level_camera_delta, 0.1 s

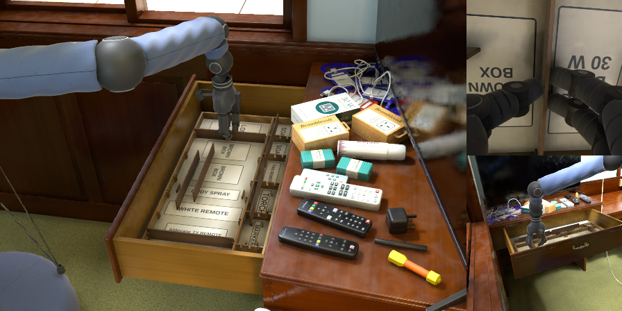R -85 1098 1562, 3 100 9, 22 -9 97, 3, tips 0 -13 176, 15 13 178, -15 13 178. Base. Camera 1823, -4 61 79, 100 7 0

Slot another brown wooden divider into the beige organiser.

R500500500500500500513t500493500i500507500m500507500
